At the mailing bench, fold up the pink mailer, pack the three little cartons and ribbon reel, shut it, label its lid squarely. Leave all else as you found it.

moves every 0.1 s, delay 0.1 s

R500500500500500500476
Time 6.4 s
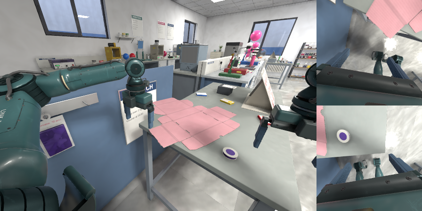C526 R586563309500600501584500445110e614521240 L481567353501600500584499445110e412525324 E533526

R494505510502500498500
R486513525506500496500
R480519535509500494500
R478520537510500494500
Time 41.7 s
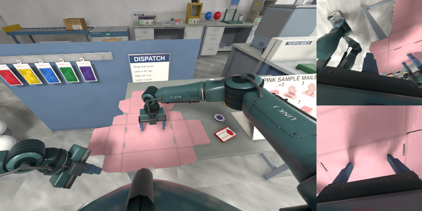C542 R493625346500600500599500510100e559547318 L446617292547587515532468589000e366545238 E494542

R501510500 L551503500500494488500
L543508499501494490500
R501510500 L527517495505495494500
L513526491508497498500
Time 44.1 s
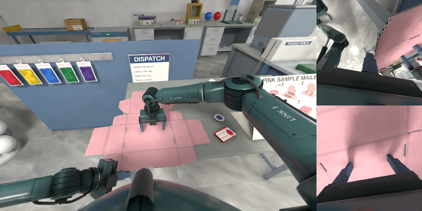C542 R493626347500600501599500510100e559548319 L471630294558573535514449585000e373564250 E494542

R501510500499500499500 L499475513498500499500
L499475517496501499500
L499477521494502498500
L498480526491502498500
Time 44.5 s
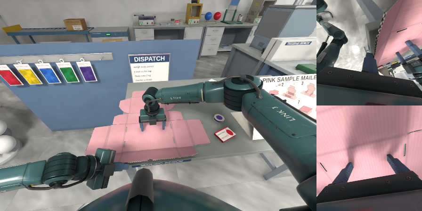C542 R493626347500600501600500510100e558548319 L470619299559575531514453587000e372558252 E494542

L497484530489501498500
L496490533488501498500
L495496535488501498500
L495500535490501498500
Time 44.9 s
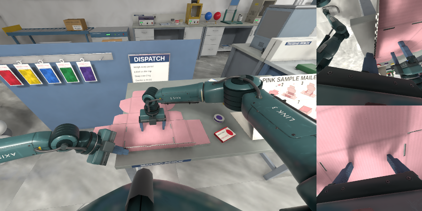C542 R493626347500600501600500510100e558548319 L469612308562576519515465593000e373552260 E494542

L495507533491501499500
L496513529494500499500
L496518523496500500500e510505515
L497522513
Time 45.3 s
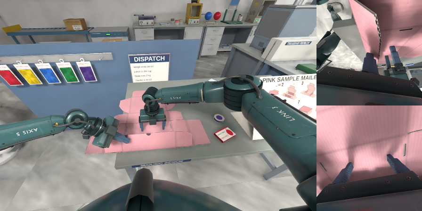C542 R493626347500600501600500510100e558548319 L468613322565576508516477596000e378553268 E494542

L498524506
L498524501
L497521505
L497521504
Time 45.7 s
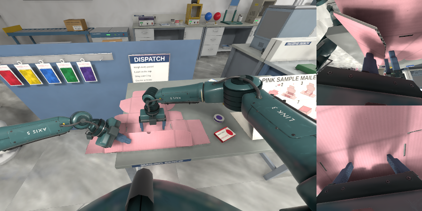C542 R493626348500600501600500510100e558548319 L468618324565575506517477596000e380555272 E494542

L497518503
L496507503
L497494502
L498485498
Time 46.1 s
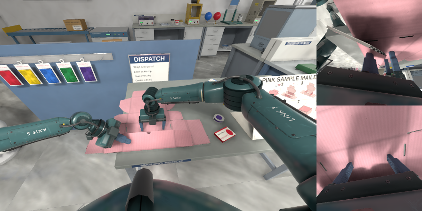C542 R493626347500600501600500510100e558548319 L468619324565575506516477596000e380556271 E494542

L500481491502499502500
L501483485504499501500
L502484480505499500500
L502484478504499500500
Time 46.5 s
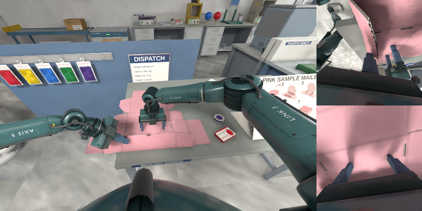C542 R493626347500600501600500510100e558548319 L468611318564577510516475595000e377552268 E494542

L502485479503500501500
L501491488
hold
L500500501
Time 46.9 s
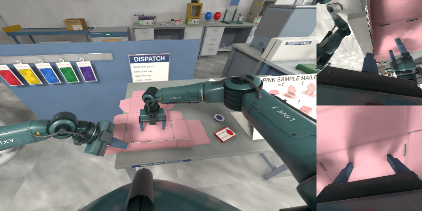C542 R493626347500600501600500510100e558548319 L469606311563577513516471594000e373549262 E494542

hold
R501509497 L498500501499499499500
R501502494499500499500 L487495503494492495500
R502494489498501499500 L475489506488485490500
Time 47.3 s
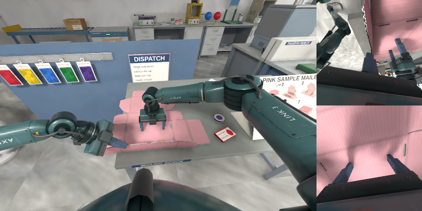C542 R493626347500600501600500510100e558548319 L468605311563576513515472595000e373549261 E494542

R502491478496501499500 L469486506485482488500
R503492468495500500500 L468486507486482487500
R504499459493500499500 L467490512489484486500
R504502457493500499500 L466496519492487485500
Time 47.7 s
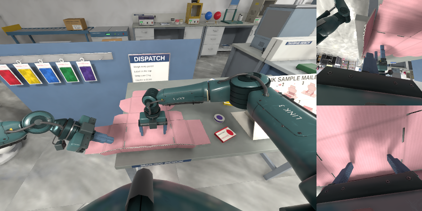C542 R494623335500600494600500509100e562546318 L454599314573566516485493599000e369547249 E494542

R503503462495500499500 L465502526498491484500
R503502468497500500500 L464507532502494484500
R503501469e504496500 L466510536504495484500
R504500468499499500500e504496500 L471511538504496484500e508517519
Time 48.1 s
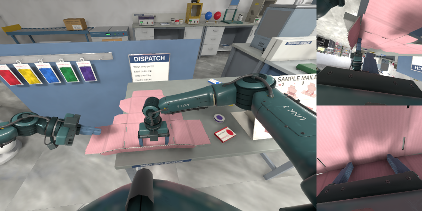C542 R495624320501599488600500508100e565546318 L439600326584548524472500596000e368549244 E494542

R504500466 L481513542504498487500e514522531
R504500465499499500500 L490515547504500490500
R504500467 L497518548503501492500
R504500470500499500500 L498518546502501492500
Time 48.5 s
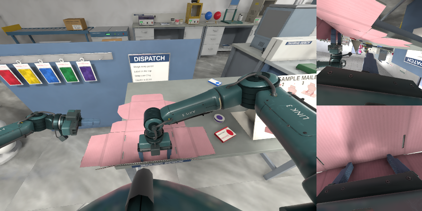C542 R497624307501599488600500510100e567545318 L432605342591531528470500596000e374559257 E494542

R503500477 L499515538502500494500
R502501485 L500512531502499496500
R501500490 L500510526501499497500
R501500491 L500509524501499497500
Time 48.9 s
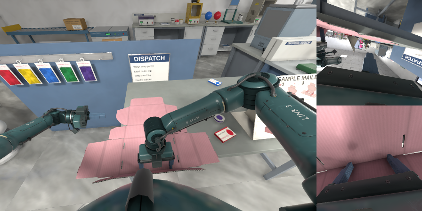C542 R498624297501599488599500511100e567546318 L431611360594521528471500596000e388569274 E494542

R501500493 L500505515
R500500494 L500502506
R499499499
R499499505
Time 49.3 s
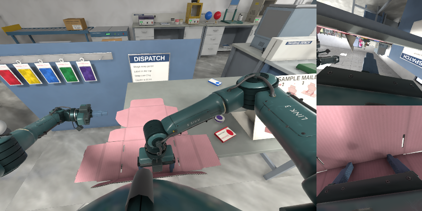C542 R498624294501599488599500511100e567546318 L431613365594518529470500596000e399572283 E494542

R500503507
R500507503
R500510500
R500510500
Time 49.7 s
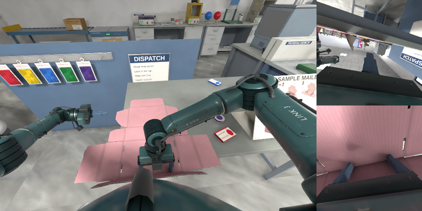C542 R498626295501599488599500511100e567547318 L431613365594519529470500595000e399572283 E494542

R500507500
hold
hold
hold
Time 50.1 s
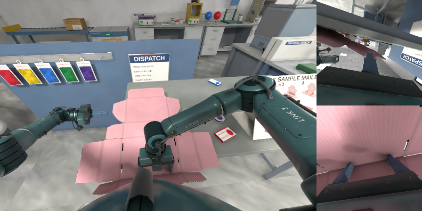C542 R498628295501599488599500511100e567548318 L431613365594519529470500595000e399572283 E494542

L516501503500501499500
L531501506500502498500
L539501507501503498500
L537501507501502498500
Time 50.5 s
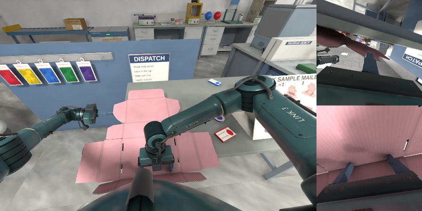C542 R498627295501599488599500511100e567548318 L439613367595517528472500596000e401573284 E494542

L540501507500503498500
R501500502 L537501506500503498500
R499493504 L524500504
R497485507501500499500 L509500502
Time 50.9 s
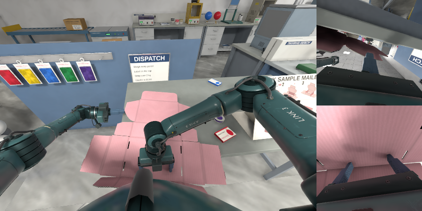C542 R498627295501599488599500511100e567548318 L453614369596514524475500597000e408575288 E494542

R496482514506500500500
R496485521511500501500 L499500500
R497489528515500502500
R497491532517500502500
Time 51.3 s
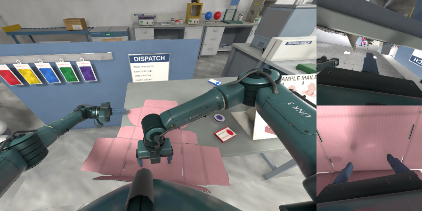C542 R497620303500600499599500510100e566543318 L455614370596514524476500597000e409575288 E494542

R497497529516500501500
R497504522514500501500
R498514512511500501500
R500521504507500501500e492509500
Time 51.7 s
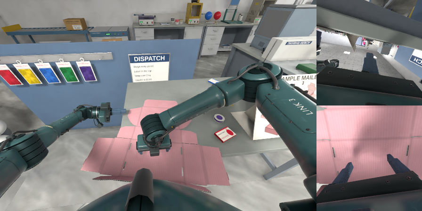C542 R495620314498598521599500510100e565540318 L455614370596514524476500597000e409575288 E494542

R500522501 Le500497501
R500517500 L501498498500501500500
R501512500 L504486490501504497500
L507475481501507495500
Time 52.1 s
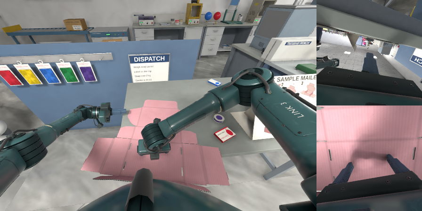C542 R495626315497596526599500510099e563543319 L455613369596514523477500597000e409575289 E494542

L508472472500508495500
L507474468500508495500
L506478465500507496500
L506482462500507497500
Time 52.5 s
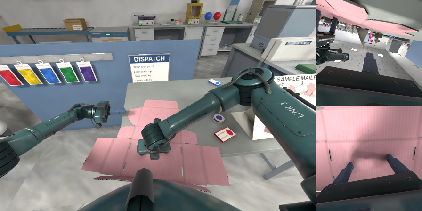C542 R495626315497597526599501510099e563543319 L458602358599507513487500599000e396572281 E494542

L506486461500506497500
L505489460500504498500e476493475
L504492462500503499500e477491475
L503495463
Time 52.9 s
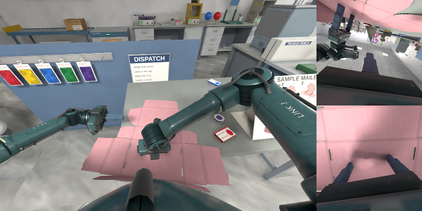C542 R495626315497597526599501510099e563543319 L461596341600504506494500600000e385570270 E494542

L503497466
L503498471500501499500
L502500482
L500501498
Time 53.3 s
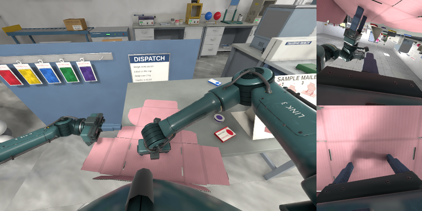C542 R495626315497597526599501510099e563543319 L463594325600503504496500600000e377567260 E494542

L496502521500500500500
L494504540500499501500
L492508549500497501500
L490513548499496502500e523505531
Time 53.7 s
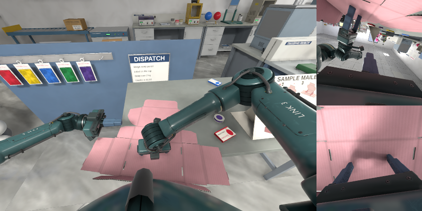C542 R495626315497597526599500510099e563543319 L461595335600504505495500600000e380568264 E494542

L485517543499496503500e522502528
L479519538500497504500
L472520526500497504500
L466518512499497504500
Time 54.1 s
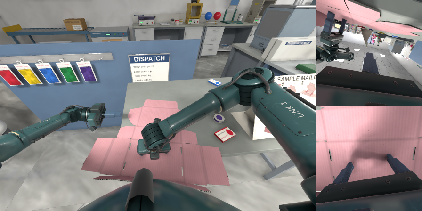C542 R495626315497597526599500510099e563543319 L455601351599507509491500600000e390570277 E494542

L464513494499497504500
L464509480499496505500
L466507471499495505500
L468505470499495504500
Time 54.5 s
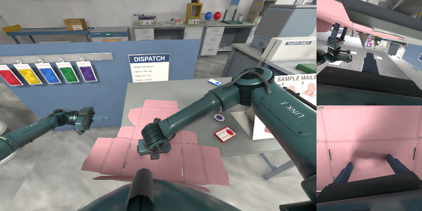C542 R495626315497597526599501510099e563543319 L439606348598515515485500599000e387570273 E494542

L481503481500497502500
L494501494
hold
hold
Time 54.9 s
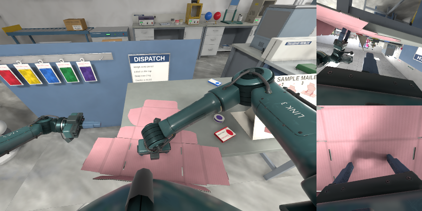C542 R495626315497597526599501510099e563543319 L432607341597517519481499598000e379567262 E494542

hold
hold
hold
L500502502
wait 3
R500511500500498499500 L498511523499494500500
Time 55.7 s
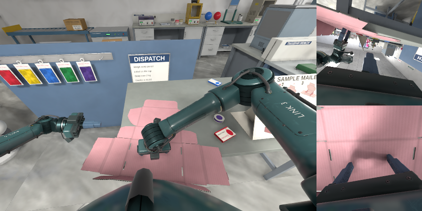C542 R495626315497597526599500510099e563543319 L432607341597517519481499598000e379567263 E494542

R498509501500496499500 L496520545500489500500
R496509501499494499500 L495525556500487500500
R494509501499493499500 L495522553500487500500
R494509501499493499500 L497515533
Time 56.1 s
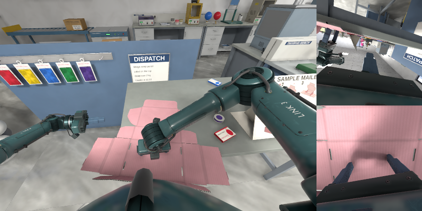C542 R495626315496596526599500513099e563542319 L431613353594517528472500596000e388573272 E494542

R494509501499493499500 L498506512500497501500
R494509501500492499500 L498502503500498501500
R493509501500492500500
R494509501499493499500
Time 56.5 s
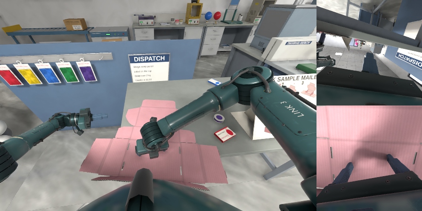C542 R492626316494596526598500522099e562542319 L430617364591518537462499593000e395575278 E494542

R494509502499493499500
R496509501500495500500
hold
R498509500
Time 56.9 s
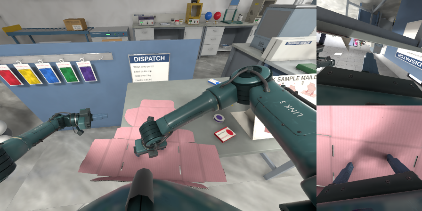C542 R491626316492597525596500528099e561542319 L430617364591517538462500592000e395575278 E494542

hold
R498508500 L500502499499502501500
R498507500500498498500 L504506488498508508500
R498505500500498496500 L507509477497515515500e487482500
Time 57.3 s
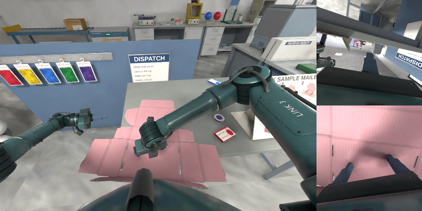C542 R491626316492597525596500529099e561542319 L430618363592520535464500593000e395575278 E494542

R499504500501498496500 L507511470496518518500
R499503500501499496500 L506512469496518518500
R500503500501500496500 L504513468496515514500
L502514468497510509500
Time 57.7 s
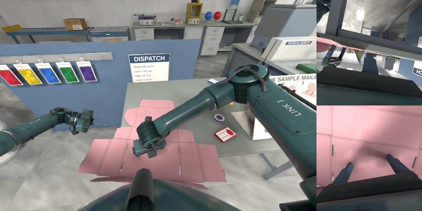C542 R490625316495597526595496530100e559541319 L434622351589544511489498599000e389567277 E494542

L499513469499505505500
L497511472500500502500
L496507477500497500500
L495503482499496499500
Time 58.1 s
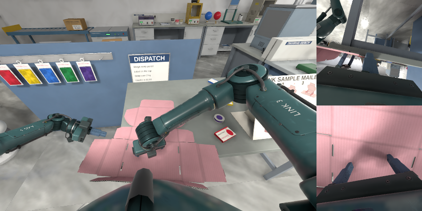C542 R490625316496596526595496530100e558541319 L433627338586550506494499600000e382565270 E494542

L495500485499495499500
L495501485500494500500
L496501486500494500500
L496501488500494500500
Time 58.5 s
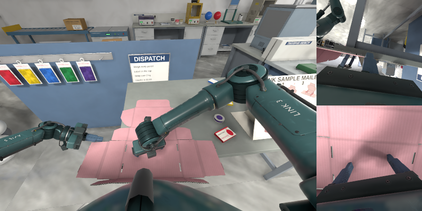C542 R490625316496596526595496531100e558541319 L431627332586550512486500599000e377563261 E494542

L497500490500495500500
L497500494499497500500
L498495508500498499500
L498490524500498498500
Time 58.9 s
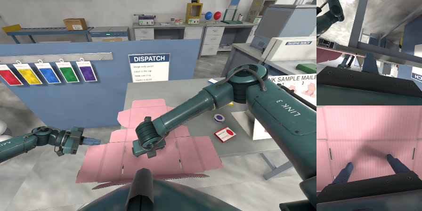C542 R490625316496596526595496531100e558541319 L430627328585550518479500598000e373561255 E494542

L499488536501497495500e512506524
L502489543503495491500e517511527
L504489548505493487500e522517529
L504490550505492485500
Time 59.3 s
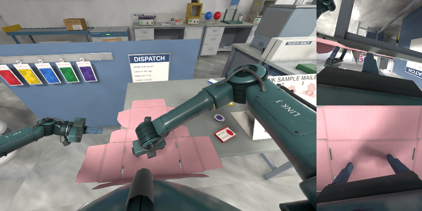C542 R490625316496596526595496531100e558541319 L430622344588541524474499596000e378564263 E494542

L504491550505492485500
L504491547504492486500
L503494532503494490500
L501498514
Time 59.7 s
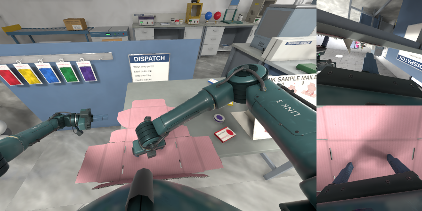C542 R490625316496597526595496531100e558541319 L431617364591519536463500593000e393573277 E494542

hold
hold
hold
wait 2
L500500499
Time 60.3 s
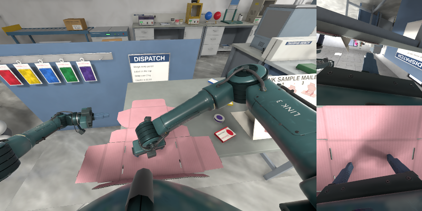C542 R490625316496596526595496531100e558541319 L431617366591518537462500593000e396574280 E494542

hold
hold
hold
R502498499499501498500
R504493497498502498500
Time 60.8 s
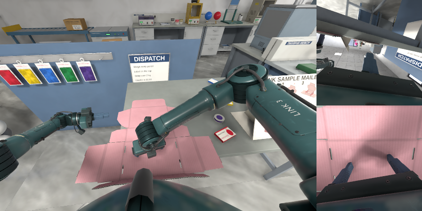C542 R490625316496596526595496531100e558541319 L431617365591518537462500593000e396574279 E494542

R507492491494506499500
R511494485490509499500 L500500500
R514497482487511499500
R514499480486511500500
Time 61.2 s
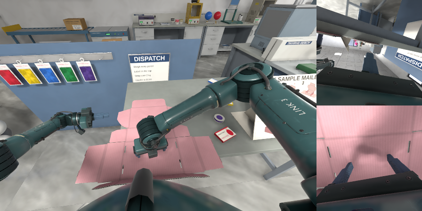C542 R493622312499598518597497523100e561540319 L431617365591518537462500593000e396574279 E494542

R512500479486510500500
R508501478487507499500
R505503477489503499500
R503505478491501499500
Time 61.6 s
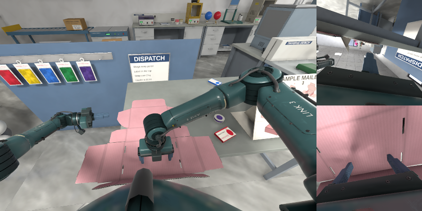C542 R498622303500600498600500510100e567542318 L431617365591518537462500593000e396574279 E494542

R502507484494500500500
R500509491497500500500
R500511496
R500511499
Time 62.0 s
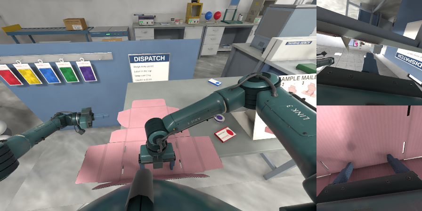C542 R499625296501599488600500509100e568546318 L431617365591518537462500593000e396574279 E494542

R501508500e498502500
Re497501500
hold
hold
